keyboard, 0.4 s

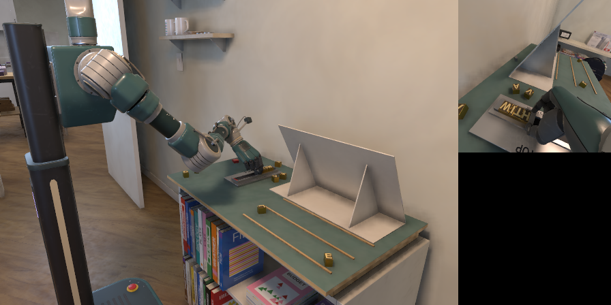R 112 480 1188, 31 93 22, 57 0 -82, 11, tips 15 28 124, 15 64 126, 7 45 63, -10 42 56, -22 41 51. Base. Camera 569, 0 32 95, 100 1 0

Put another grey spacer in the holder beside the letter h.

> x2 thumb -1 -12 2 index -2 10 3
